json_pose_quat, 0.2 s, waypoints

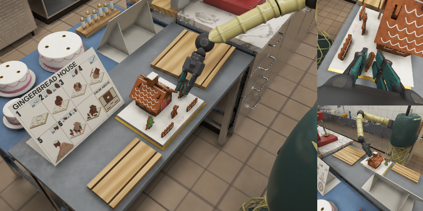R 710 -44 66, -10 67 -73, 99 14 -1, 24. Camera 65 692 1082, 48 -44 -76, -68 -73 -1
{"arm": {"position": [0.710, -0.044, 0.066], "rotation": [0.277, -0.610, -0.703, -0.237], "gripper": 0.024}}

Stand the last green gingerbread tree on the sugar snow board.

{"arm": {"position": [0.714, -0.071, 0.096], "rotation": [0.277, -0.610, -0.704, -0.237]}}
